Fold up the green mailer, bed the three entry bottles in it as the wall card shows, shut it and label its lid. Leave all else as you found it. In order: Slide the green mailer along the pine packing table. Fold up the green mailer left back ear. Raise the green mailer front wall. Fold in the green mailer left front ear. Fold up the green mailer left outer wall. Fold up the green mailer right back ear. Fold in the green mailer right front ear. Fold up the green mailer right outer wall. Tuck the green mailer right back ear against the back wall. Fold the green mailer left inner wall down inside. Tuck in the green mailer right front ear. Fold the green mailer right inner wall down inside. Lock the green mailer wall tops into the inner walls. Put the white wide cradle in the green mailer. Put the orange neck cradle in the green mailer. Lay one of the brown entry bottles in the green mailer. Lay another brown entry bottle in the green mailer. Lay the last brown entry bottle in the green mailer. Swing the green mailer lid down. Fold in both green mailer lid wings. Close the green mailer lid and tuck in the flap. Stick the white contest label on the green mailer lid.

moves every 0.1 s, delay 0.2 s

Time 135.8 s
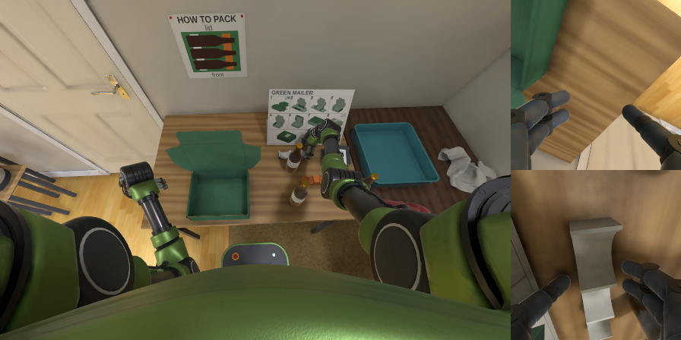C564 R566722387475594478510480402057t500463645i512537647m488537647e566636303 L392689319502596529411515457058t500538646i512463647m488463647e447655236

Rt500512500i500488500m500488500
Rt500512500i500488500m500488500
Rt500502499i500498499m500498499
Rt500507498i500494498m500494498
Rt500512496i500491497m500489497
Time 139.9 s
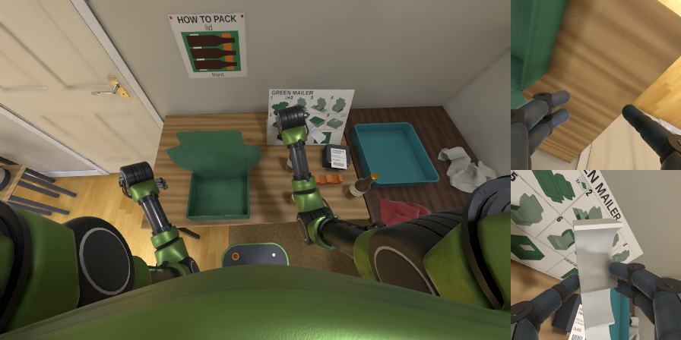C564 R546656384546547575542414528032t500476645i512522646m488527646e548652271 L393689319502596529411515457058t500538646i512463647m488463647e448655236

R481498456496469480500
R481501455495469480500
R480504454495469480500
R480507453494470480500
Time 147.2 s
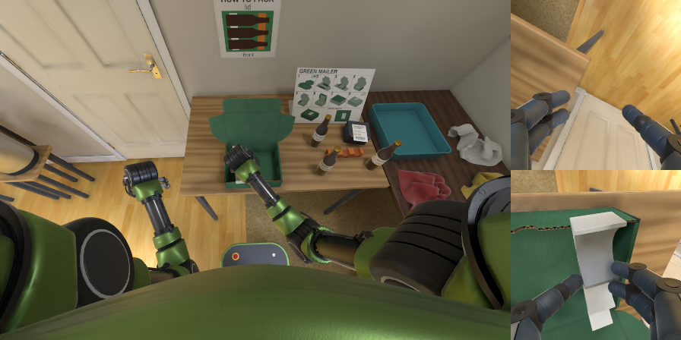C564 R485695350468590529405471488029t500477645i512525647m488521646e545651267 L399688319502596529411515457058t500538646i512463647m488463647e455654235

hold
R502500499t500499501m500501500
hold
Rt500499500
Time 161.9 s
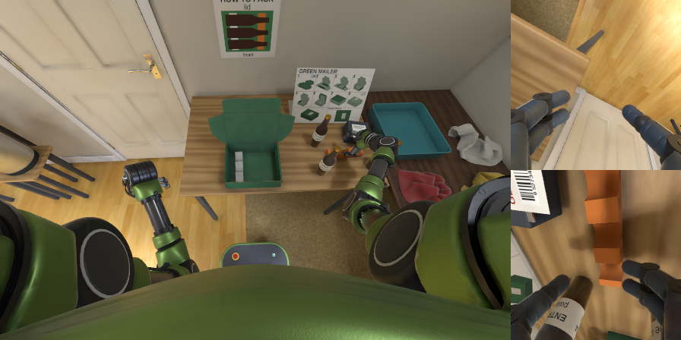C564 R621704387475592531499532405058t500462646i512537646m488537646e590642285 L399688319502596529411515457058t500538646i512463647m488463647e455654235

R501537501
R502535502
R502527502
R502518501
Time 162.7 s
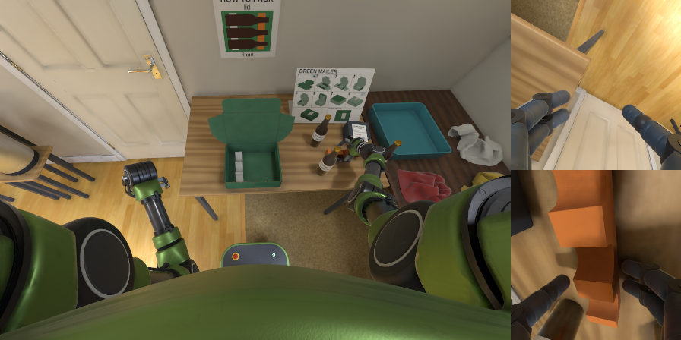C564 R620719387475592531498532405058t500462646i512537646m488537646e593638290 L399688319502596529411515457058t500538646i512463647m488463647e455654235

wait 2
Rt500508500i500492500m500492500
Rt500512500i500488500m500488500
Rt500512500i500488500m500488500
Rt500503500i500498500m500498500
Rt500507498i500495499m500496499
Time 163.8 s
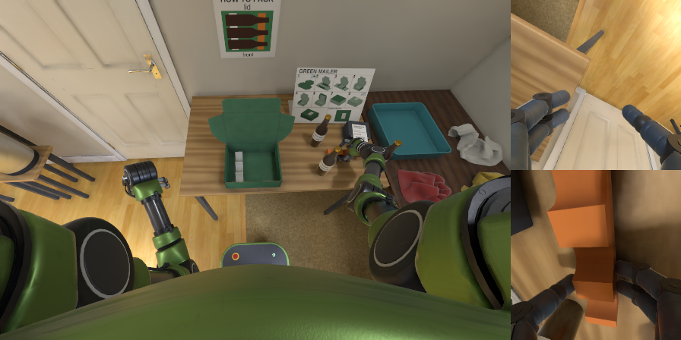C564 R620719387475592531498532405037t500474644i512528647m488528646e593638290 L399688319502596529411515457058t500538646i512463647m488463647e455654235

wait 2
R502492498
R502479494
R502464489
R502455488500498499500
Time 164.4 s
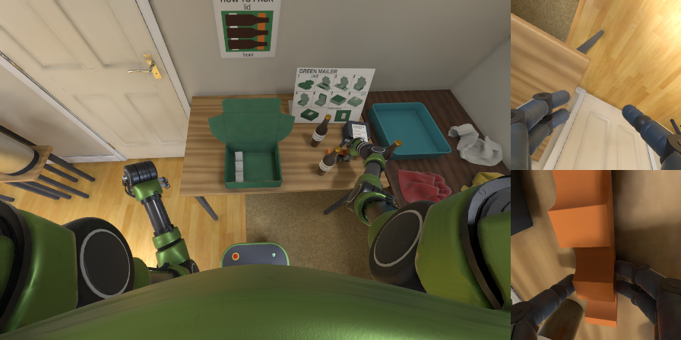C564 R620717386475592531498532405036t500474645i512528647m488527647e591640288 L399688319502596529411515457058t500538646i512463647m488463647e455654235

R499457491500491492500
R496463497501483485500
R493469502501476479500
R492471503501473476500
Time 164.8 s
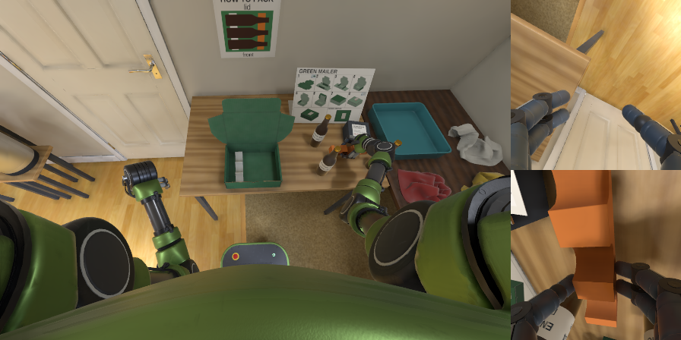C564 R620702384479593530508532406036t500474645i512527647m488527647e587644282 L399688319502596530411515457058t500538646i512463647m488463647e455654236

R491471503500473475500
R491471502500473475500
R490471501500473476500
R490472501500473476500
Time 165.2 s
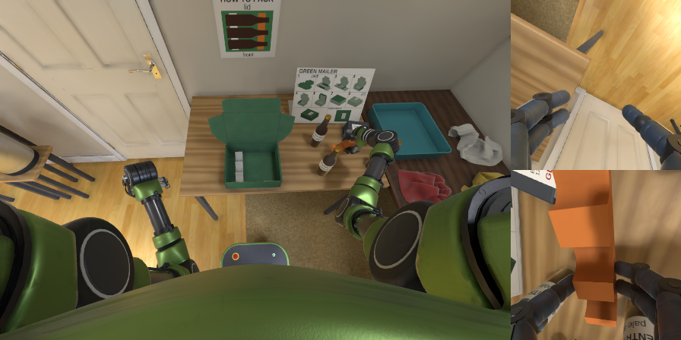C564 R617693384496596527540527412036t500474645i512527647m488527647e584645281 L399688319502596529411515457058t500538646i512463647m488463647e455654235

R489473501500473476500
R489473501500473476500
R488474500500473476500
R488475500500473476500
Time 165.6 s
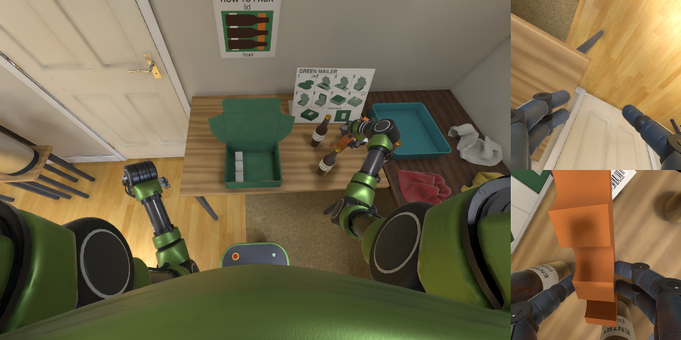C564 R614683385515595529571511430036t500474644i512527647m488527647e581646281 L399688319502596529411515457058t500538646i512463647m488463647e455654235

R488476499499473476500
R487477499499473476500
R487479499499473476500
R486481499499473476500
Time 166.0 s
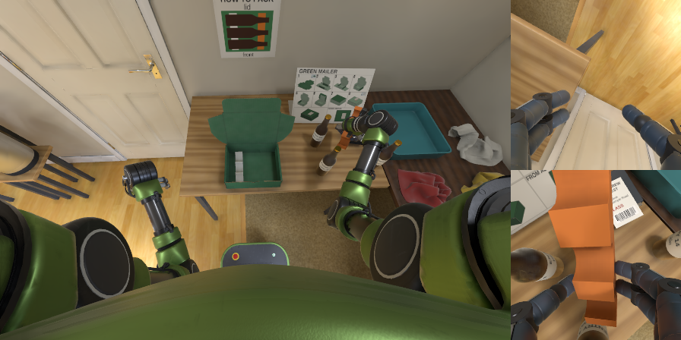C564 R610674385530588536589488456036t500474644i512527647m488527647e578647281 L399688319502596529411515457058t500538646i512463647m488463647e455654235

R485482499499473476500
R484484499498473476500
R483486498498473476500
R483489497498472476500
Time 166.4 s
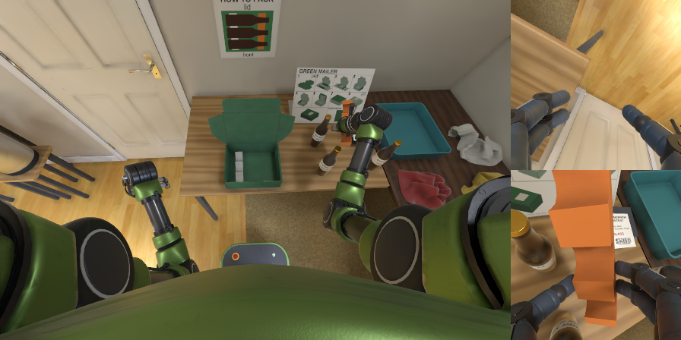C564 R604666385542577549590458488036t500474644i512527647m488527647e574648280 L399688319502596529411515457058t500538646i512463647m488463647e455654235

R482491497497472476500
R482493497497472477500
R481496497496473477500
R481499497495473477500
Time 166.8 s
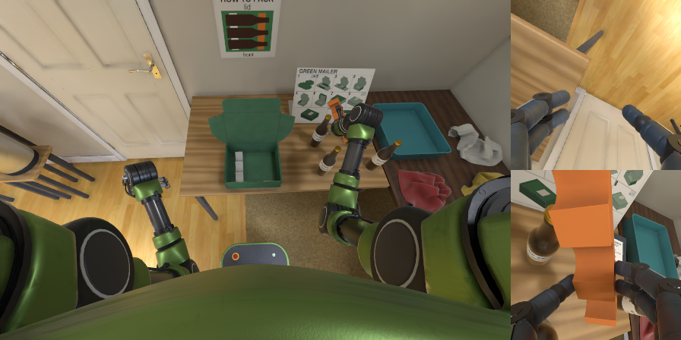C564 R599662385544567559577437513036t500474644i512527647m488527647e570649277 L399688319502596529411515457058t500538646i512463647m488463647e455654235

R480501496495472477500
R479504495494472477500t500514497i500486496m500487496
R478505495494472478500
R477507495493472478500
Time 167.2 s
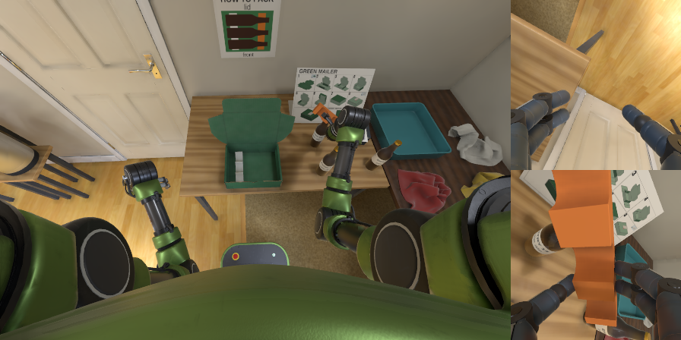C564 R591661384540558571545420540036t500474645i512527647m488527647e567651273 L399688319502596529411515457058t500538646i512463647m488463647e455654235

R477508494492472478500
R476509494491472478500
R476510493490473478500
R475511492489473479500
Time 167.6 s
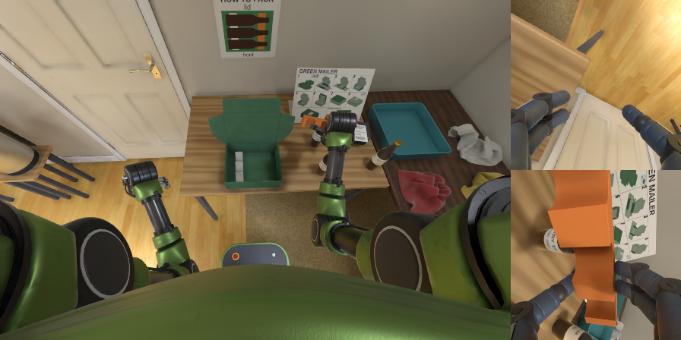C564 R582664382530556578508418556036t500473645i512527647m488527646e564652269 L399688319502596529411515457058t500538646i512463647m488463647e455654235

R474513492488473479500
R473515491488473479500
R472516491487473480500
R471516491486473480500
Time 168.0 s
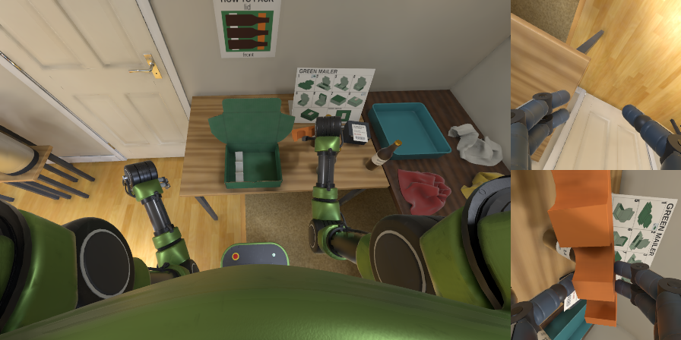C564 R574667380521559578474426562036t500473645i512527647m488527646e562653266 L399688319502596529411515457058t500538646i512463647m488463647e455654235

R469517491485474480500
R467518492484474480500
R465519492483475480500
R463520493482476480500
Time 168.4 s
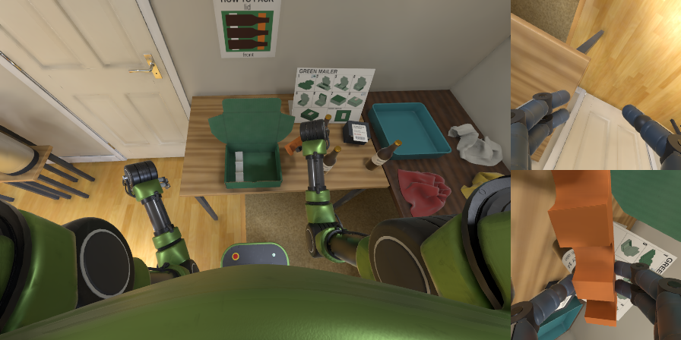C564 R564672377512567573439447559036t500473645i512527647m488527646e560653265 L399688319502596529411515457058t500538646i512463647m488463647e455654235

R460521494480477480500
R458522495479477480500
R456523496478478480500
R455524497478479480500
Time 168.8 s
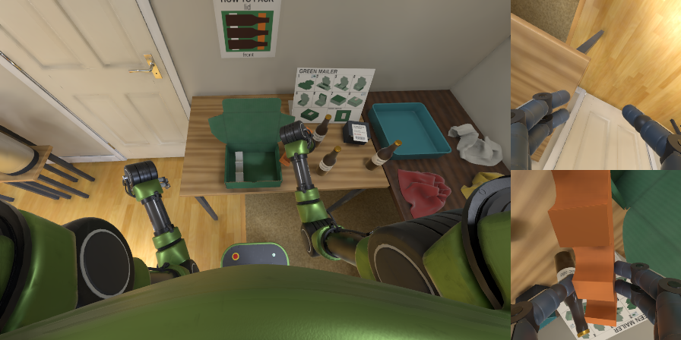C564 R551679375511579560415476547036t500473645i512527647m488527646e556652269 L399688319502596529411515457058t500538646i512463647m488463647e455654235

R453525497478480480500
R452527497477481480500
R451529498477481480500
R454529498478482481500
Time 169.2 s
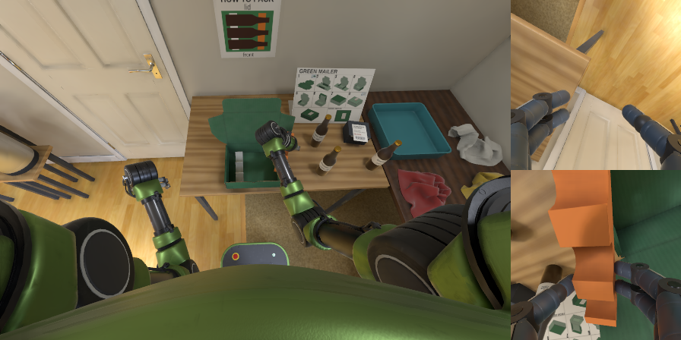C564 R535687373518589542404507527036t500473645i512527647m488526646e547648278 L399688319501596529411515457058t500538646i512463647m488463647e455654235

R468521498484487487500
R484511497
R496503498
hold
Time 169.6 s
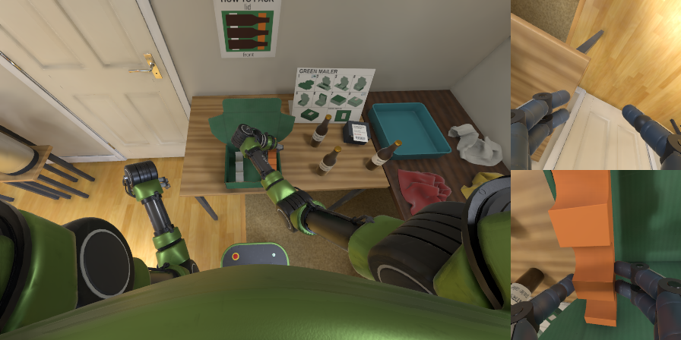C564 R521696372531592525405531504036t500473645i512527647m488526646e538642286 L400689319502596529411515457058t500538646i512463647m488463647e456654235

hold
hold
R500518499500498500500
R498535498500496500500
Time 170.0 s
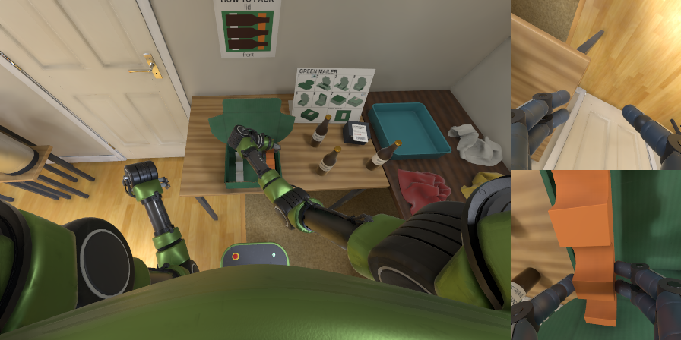C564 R521696372531592524405531503036t500473645i512527647m488526646e537642287 L399688319501596530411515457058t500538646i512463647m488463647e455654235

R499549497500496500500
R500550497
R501543498
R502534498
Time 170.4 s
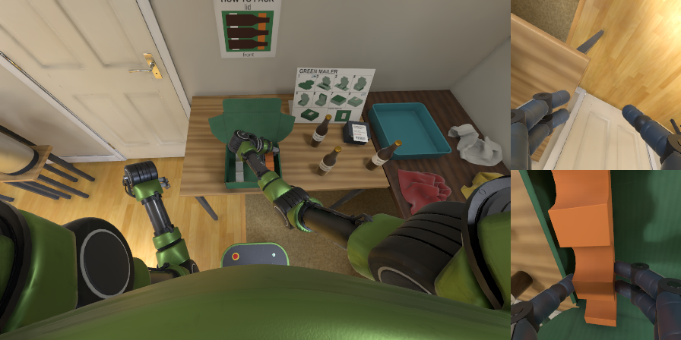C564 R520707372531592525405532500036t500473645i512527647m488526646e536641288 L399688319502596530411515457058t500538646i512463647m488463647e455654235

R501520498
hold
hold
hold
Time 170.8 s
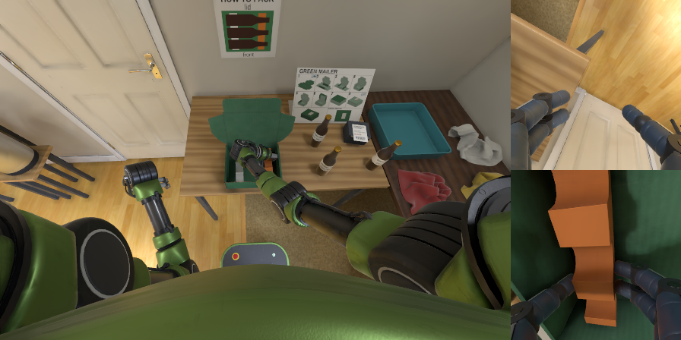C564 R520718372530592525405532500036t500473645i512527647m488526646e534639291 L399688319502596529411515457058t500538646i512463647m488463647e455654235

hold
R502500499
Rt500510498i500490497m500491498
Rt500504499i500496499m500497499
Rt500499500i500501500m500501500
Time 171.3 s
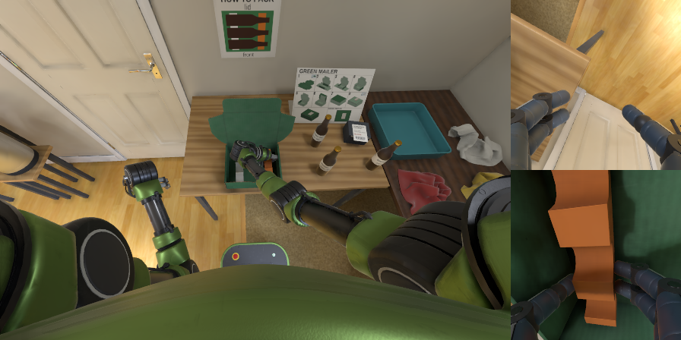C564 R520718372530592526405531500036t500473645i512527647m488526646e534639291 L399688319502596529411515457058t500538646i512463647m488463647e455654235

Rt500498500i500502500m500502500
Rt500497500i500503500m500503500
Rt500496500i500504500m500504500
Rt500495500i500504500m500504500
Rt500497500
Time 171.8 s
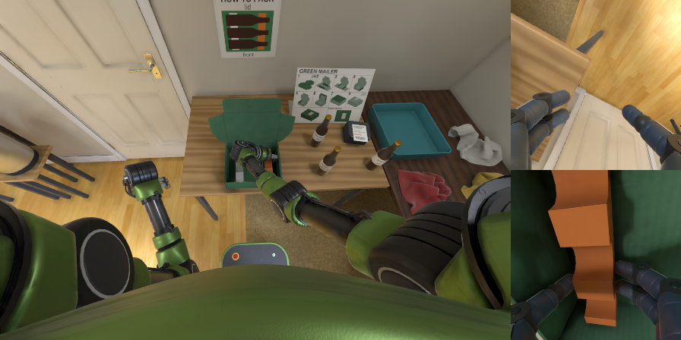C564 R520718372530592526405531500042t500470645i512530647m488529646e534639291 L399688319502596530411515457058t500538646i512463647m488463647e455654235

hold
hold
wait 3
R502486499t500496500i500504500m500504500
R501472498t500487500i500513500m500513500
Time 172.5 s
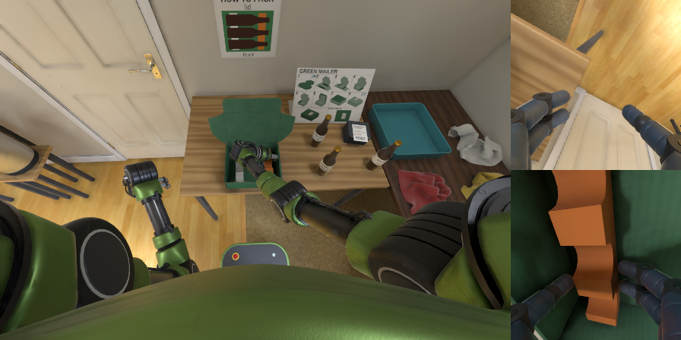C564 R520718372530592526405531500049t500466645i512533647m488533646e534639291 L399688319502596529411515457058t500538646i512463647m488463647e455654235

R497459494t500481500i500519500m500519500
R492454489i500515500
R488452487t500490500
R489454487499499499500t500496500
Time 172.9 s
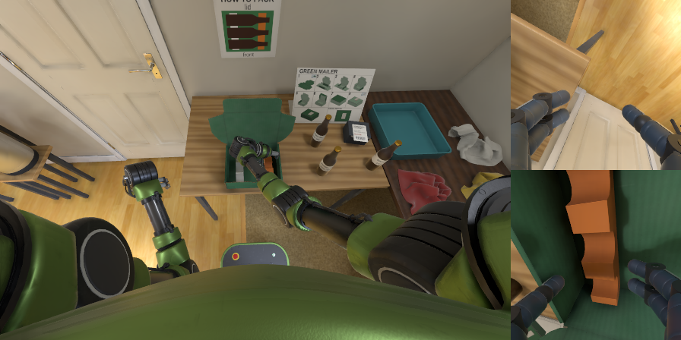C564 R519707371530592526405531500082t500450646i512549647m488549647e536642286 L399688319502596529411515457058t500538646i512463647m488463647e455654235

R507467495493492496500t500499500
R527480503485484492500
R544490509479479489500
R549493509476477487500
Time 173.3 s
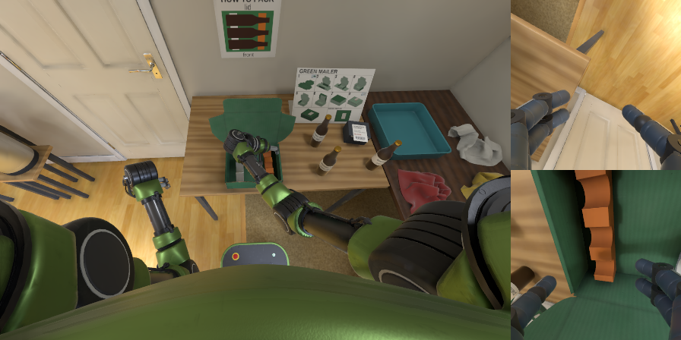C564 R521694369532593520407535486088t500447646i512552647m488552646e538644283 L399688319502596530411515457058t500538646i512463647m488463647e456654235

R550494506475478486500
R548494503475478486500
R547496501475479486500
R546500499475480485500
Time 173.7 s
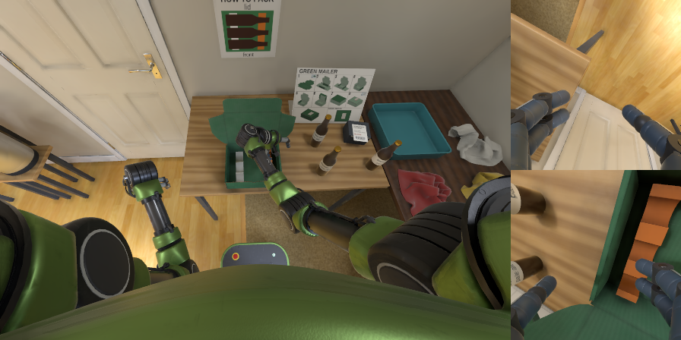C564 R537692371543590503421540453088t500447646i512552647m488552646e542645284 L399688319502596529411515457058t500538646i512463647m488463647e455654235

R546504497474480485500
R545509495474481484500
R544513494474481485500
R543516492474481484500
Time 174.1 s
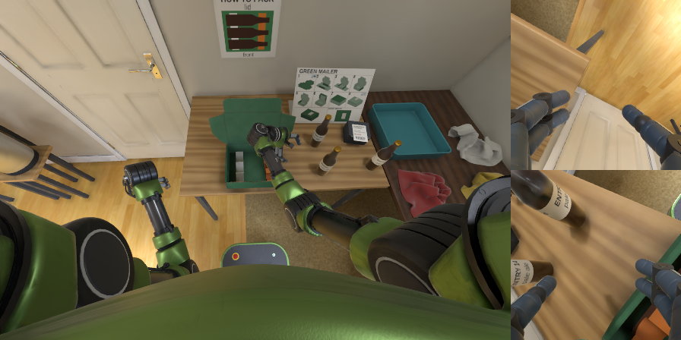C564 R550692370557582490439534429088t500447646i512552647m488552646e546645284 L399688319502596530411515457058t500538646i512463647m488463647e455654235

R542518492474480485500
R542520491474480485500
R541521490474481485500
R539521489475482485500
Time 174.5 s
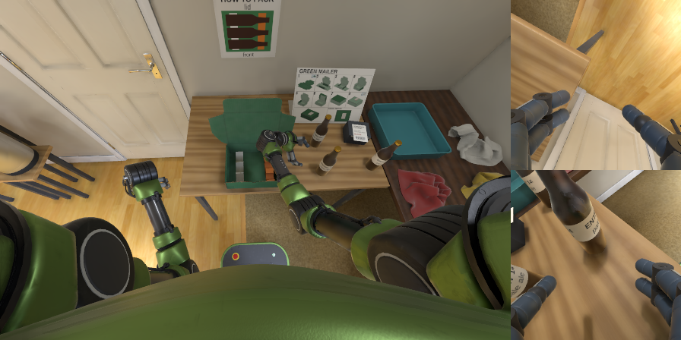C564 R564697368574565482462518409088t500447646i512552647m488552646e549647282 L399688319502596529411515457058t500538646i512463647m488463647e455654235

R528515492483488490500
R515509495491493495500
hold
hold
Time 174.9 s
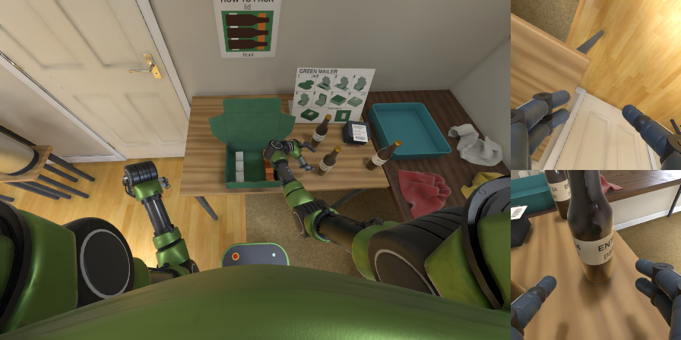C564 R575702365584551482478501402088t500447646i512552647m488552646e552648280 L399688319502596529411515457058t500538646i512463647m488463647e455654235

hold
R514501497
R527502494
R536502492
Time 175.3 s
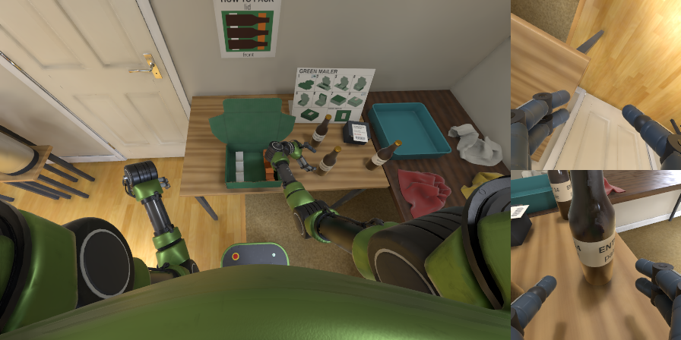C564 R575702365585550482479500402088t500447646i512552647m488552646e552648279 L399688319502596529411515457058t500538646i512463647m488463647e455654235

R536501492
R532501493
R527501493
R519501496
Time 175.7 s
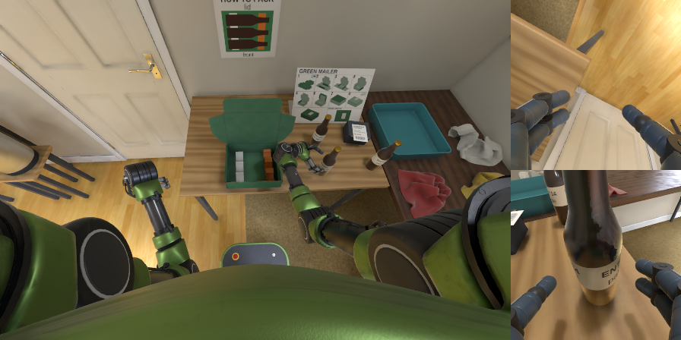C564 R586703363584551482479500402088t500447646i512552647m488552646e556650275 L399688319502596530411515457058t500538646i512463647m488463647e455654235

hold
R504501499
hold
hold
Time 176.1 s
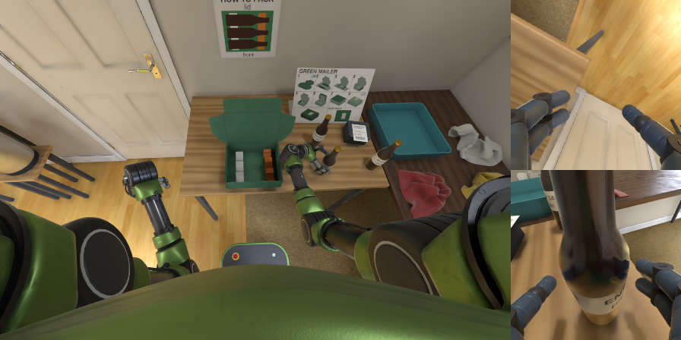C564 R591703362584550482479500402088t500447646i512552647m488552646e558651273 L399688319502596529411515457058t500538646i512463647m488463647e455654235

Rt500508500i500492500m500491500
Rt500512500i500488500m500487500
Rt500512500i500488500m500488500
Rt500512500i500488500m500488500
Rt500512500i500488500m500488500
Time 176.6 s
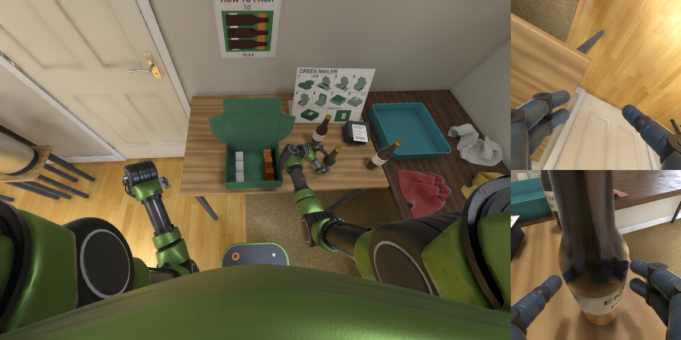C564 R591703362585550482479500402067t500457646i512542647m488541646e558651273 L399688319502596530411515457058t500538646i512463647m488463647e455654235

Rt500504500i500497500m500498500
Rt500508498i500494499m500494499
Rt500521493i500484496m500484496
Rt500533488i500474493m500474493
Ri500474493m500474493
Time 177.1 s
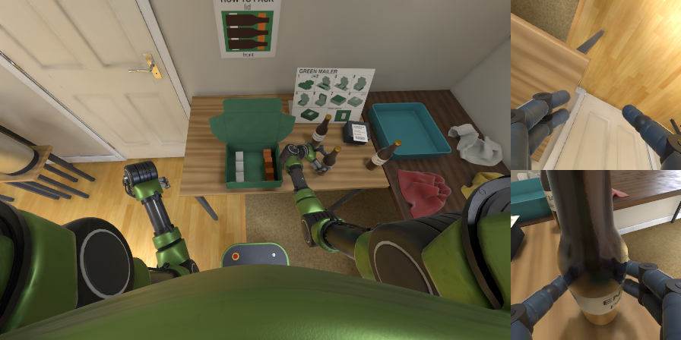C564 R591703362585550482479500402053t500465645i512535647m488535646e558651273 L399688319502596529411515457058t500538646i512463647m488463647e455654235

Rt500533488i500471492m500471492
hold
hold
R501493499
R501484499
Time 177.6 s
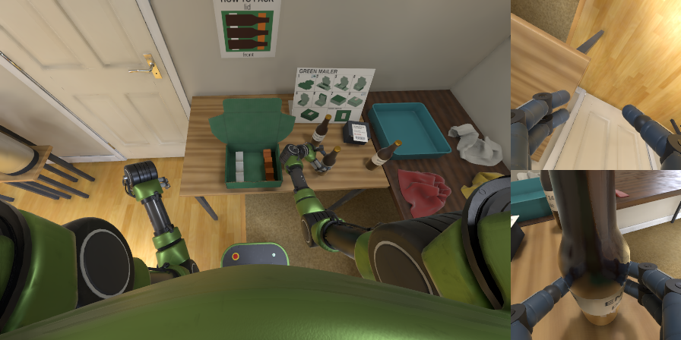C564 R591703362584550482479500402051t500467644i512534646m488535646e558651273 L399688319502596529411515457058t500538646i512463647m488463647e455654235

R501471500
R498464500501501501500
R481464503505506508500
R461470506508512517500
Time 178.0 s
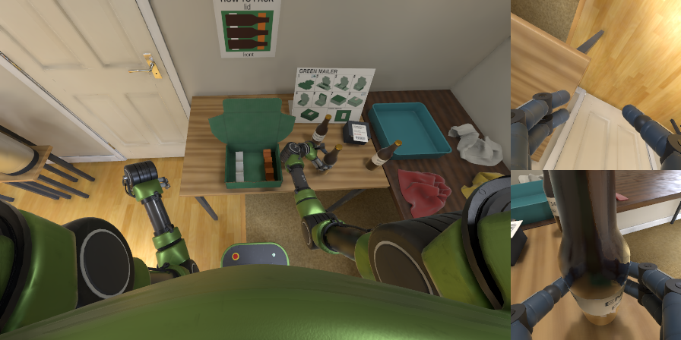C564 R591695362584551482479500402051t500467644i512534646m488535646e558651271 L399688319502596529411515457058t500538646i512463647m488463647e455654235

R446472508509515525500
R440472507507516530500
R439470505503514533500
R439469503500511535500
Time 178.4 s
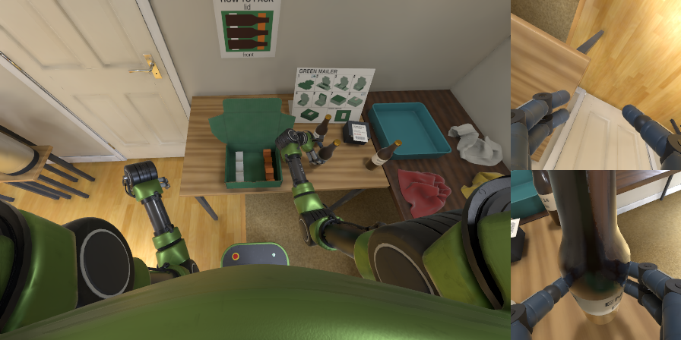C564 R576686364567570477465502406051t500467644i512534646m488535646e555650276 L399688319502596529411515457058t500538646i512463647m488463647e455654235

R439473500497507536500
R440479497495504536500
R439491493492502536500
R438501491491500535500
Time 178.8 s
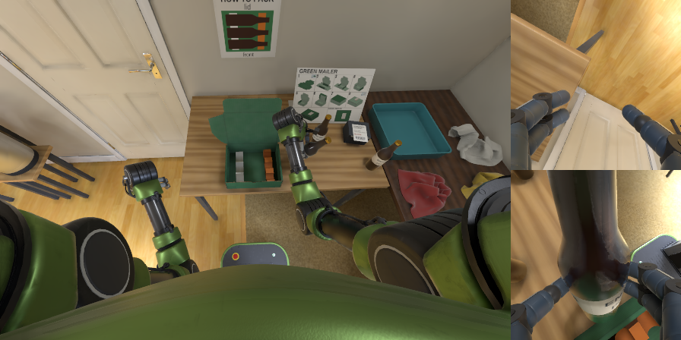C564 R552678364527591470459482411050t500467644i512534646m488535646e553647283 L399688319502596529411515457058t500538646i512463647m488463647e455654235

R438512488490499534500
R439519486490498532500
R440525483489498531500
R441529482489498530500
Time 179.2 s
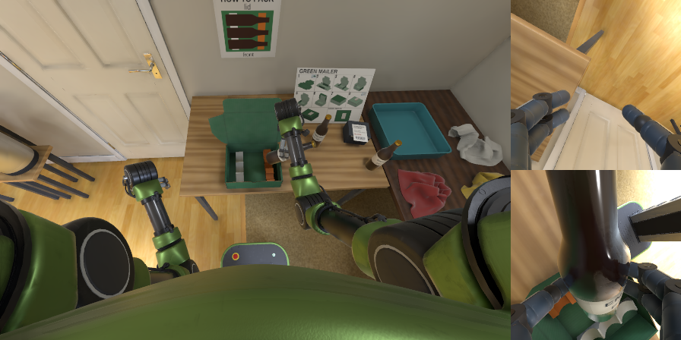C564 R533681360497592461470462413050t500467644i512534646m488534646e553646285 L399688319502596529411515457058t500538646i512463647m488463647e455654235

R442532480489498529500
R443532479490498529500
R443532478490498528500
R447530478491499526500
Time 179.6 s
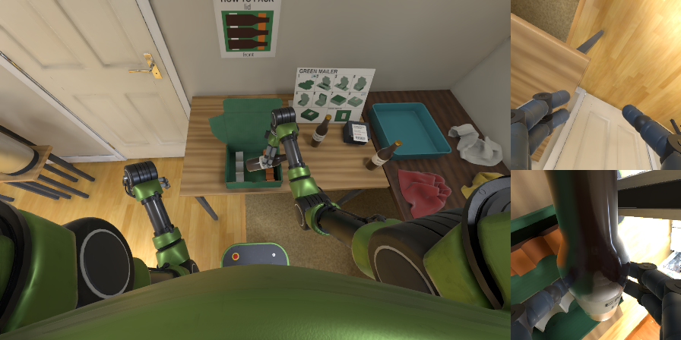C564 R512691354470581449488444418050t500467644i512534646m488534646e553646284 L399688319502596529411515457058t500538646i512463647m488463647e455654235

R462521483493500519500
R480511490
hold
hold
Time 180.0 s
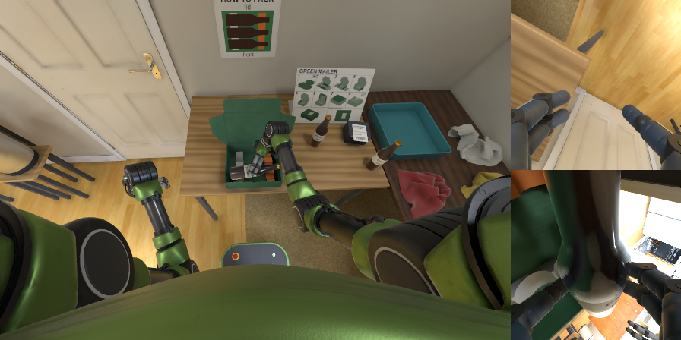C564 R497698348454567442503436423050t500467644i512534647m488534646e552646283 L399688319502596529411515457058t500538646i512463647m488463647e455654235

hold
R503513499500505506500
R504527499500509511500
R504539499499508510500
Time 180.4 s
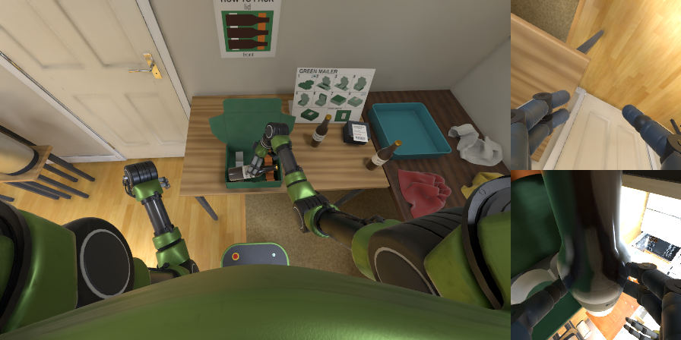C564 R497699348451566443503436423050t500467644i512534647m488534646e552647283 L399688319502596529411515457058t500538646i512463647m488463647e455654235

R503541499
R502535500500502502500
R501527500
R501516500
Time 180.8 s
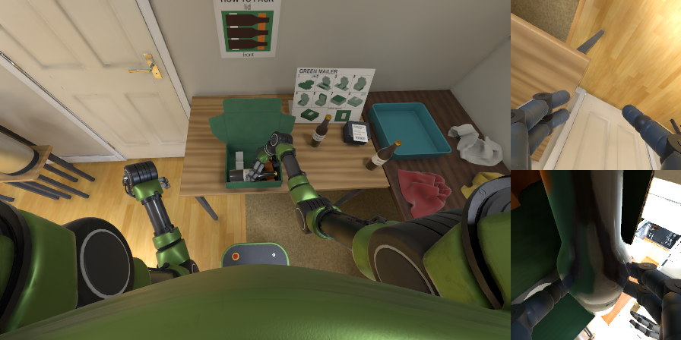C564 R497713348442561446504435424050t500467644i512534647m488534646e554647283 L399688319502596529411515457058t500538646i512463647m488463647e455654235

hold
hold
hold
hold
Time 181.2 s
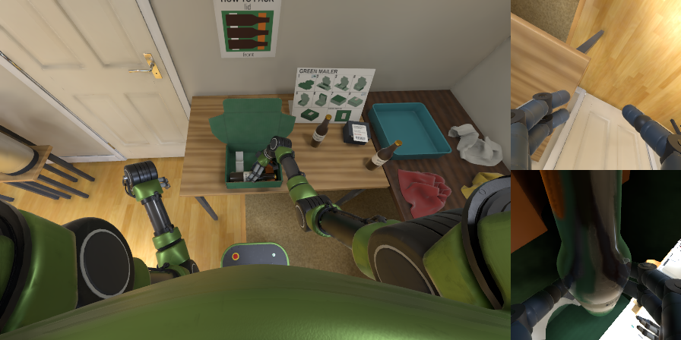C564 R497716348442561446503436423050t500467644i512534647m488534646e553647284 L399688319502596530411515457058t500538646i512463647m488463647e455654235

hold
R501500499t500517496i500485497m500486497
Rt500499500i500499500m500499500
Rt500499500i500501500m500501500
R502500499t500499500i500503500m500503500
Rt500499500i500504500m500505500
